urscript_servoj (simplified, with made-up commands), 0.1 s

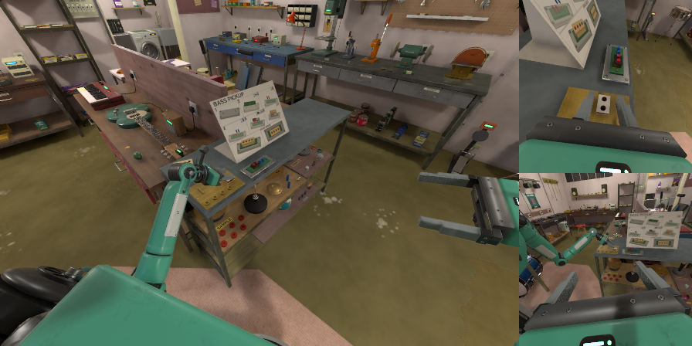R joints 26 27 10 125 -78 91 -32, 474 -198 1156, 17 95 -26, 98 -15 10, 110. L joints 11 18 14 107 -135 72 -29, 642 360 900, 75 -34 -56, -41 -91 0, 42. Torso joints 643. Base. Camera 133 29 1446, 69 25 -67, 34 -94 0
right: servoj([0.4500, 0.4778, 0.1730, 2.1792, -1.3645, 1.5844, -0.5669])
right: rq_move(0)
left: servoj([0.1920, 0.3173, 0.2368, 1.8747, -2.3566, 1.2641, -0.5002])
left: rq_move(158)
set_torso([0.643])
set_base([0.000, 0.000, 0.0000])

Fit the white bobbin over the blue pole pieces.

left: servoj([0.1852, 0.3188, 0.2404, 1.8752, -2.3519, 1.2619, -0.5037])
set_base([0.000, 0.000, 0.0001])
